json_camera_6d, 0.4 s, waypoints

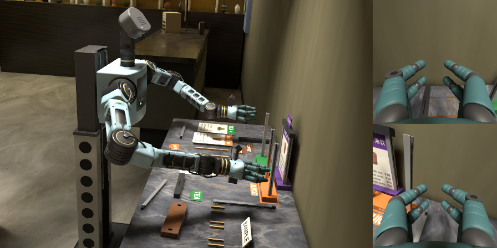R 279 179 1407, 98 17 14, 12 13 -98, 27, tips 18 -22 131, 19 21 130, -19 20 130, -19 -20 131. L 345 -53 2007, 99 8 -8, -10 37 -92, 34, tips 18 25 131, 19 -25 131, -19 -25 131, -19 25 131. Base. Camera 782, 5 -94 -34
{"right": {"position": [0.279, 0.179, 1.407], "rotation": [0.184, -0.977, -0.105, 0.116, 0.128, -0.985], "gripper": 0.027, "thumb": [0.018, -0.022, 0.131], "index": [0.019, 0.021, 0.130], "middle": [-0.019, 0.020, 0.130], "ring": [-0.019, -0.020, 0.131]}, "left": {"position": [0.345, -0.053, 2.007], "rotation": [0.043, -0.927, -0.373, -0.098, 0.367, -0.925], "gripper": 0.034, "thumb": [0.018, 0.025, 0.131], "index": [0.019, -0.025, 0.131], "middle": [-0.019, -0.025, 0.131], "ring": [-0.019, 0.025, 0.131]}, "base": [0.000, 0.000, 0.000]}

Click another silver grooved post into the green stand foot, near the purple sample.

{"right": {"position": [0.258, 0.202, 1.402], "rotation": [0.095, -0.925, 0.367, 0.496, -0.276, -0.824], "gripper": 0.030, "thumb": [0.018, -0.023, 0.131], "index": [0.019, 0.023, 0.131], "middle": [-0.019, 0.023, 0.131], "ring": [-0.019, -0.023, 0.131]}, "left": {"position": [0.345, -0.053, 2.007], "rotation": [0.044, -0.927, -0.373, -0.098, 0.367, -0.925], "gripper": 0.034, "thumb": [0.018, 0.026, 0.131], "index": [0.019, -0.025, 0.131], "middle": [-0.019, -0.025, 0.131], "ring": [-0.019, 0.025, 0.131]}, "base": [0.000, 0.000, 0.000]}
